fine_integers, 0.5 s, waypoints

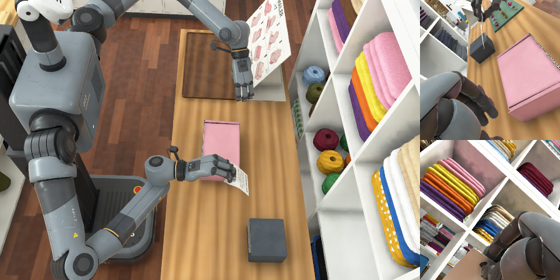R 545 -168 1008, 86 -4 -51, 51 -3 86, 0, tips 16 44 122, 24 53 125, 6 55 125, -13 46 118. L 590 175 977, 10 -4 -99, -19 98 -6, 24, tips 17 -27 123, 25 -68 124, 6 -67 124, -14 -67 121. Base. Camera 439 -703 1991, 4 55 -83, 100 1 5
54546,-16839,100766,16293,15428,8842,0,1612,4353,12160,2403,5318,12460,560,5492,12456,-1255,4635,11847,58958,17542,97710,-2987,30305,-780,2438,1702,-2658,12306,2540,-6760,12439,560,-6732,12427,-1439,-6731,12133,0,0,0

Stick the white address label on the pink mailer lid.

51804,-4593,100857,16367,15169,8672,0,2209,7157,10658,2231,3230,11406,560,4294,11850,-1217,4637,11848,58960,17547,97713,-2987,30304,-791,2428,1709,-2628,12311,2524,-6694,12442,560,-6771,12352,-1492,-6719,12138,-3,3,0
